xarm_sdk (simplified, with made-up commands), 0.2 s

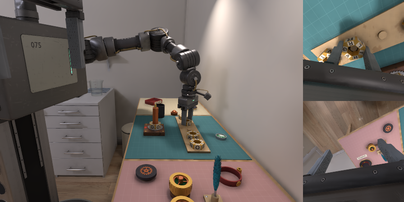R 421 -318 1125, 0 0 -100, 0 100 0, 110. L 582 280 826, -1 0 -100, -43 -90 0, 47. Base. Camera 609 -506 1138, -24 93 -27, 97 25 1
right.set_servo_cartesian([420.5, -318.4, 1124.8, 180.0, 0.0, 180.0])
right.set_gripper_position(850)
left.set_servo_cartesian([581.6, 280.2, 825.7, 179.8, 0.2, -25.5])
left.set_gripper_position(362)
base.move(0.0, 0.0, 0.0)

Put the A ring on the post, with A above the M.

right.set_servo_cartesian([420.6, -318.5, 1124.8, 180.0, 0.0, 180.0])
left.set_servo_cartesian([581.8, 280.2, 832.5, 179.8, 0.2, -25.5])
left.set_gripper_position(277)
base.move(-0.2, 0.0, 0.0)
